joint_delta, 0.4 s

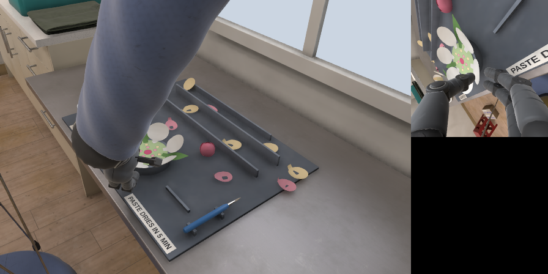R joints 40 89 -123 126 26 -12 -120, 311 -424 74, 52 38 -77, -75 -22 -62, 18, tips 0 -21 177, 15 19 178, -15 19 178. Torso joints 921. Base. Camera -132 -900 634, 69 41 -60, 53 -85 3

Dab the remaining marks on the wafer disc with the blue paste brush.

R496542507522475508539502t500500500i500501500m500502500 B500500500
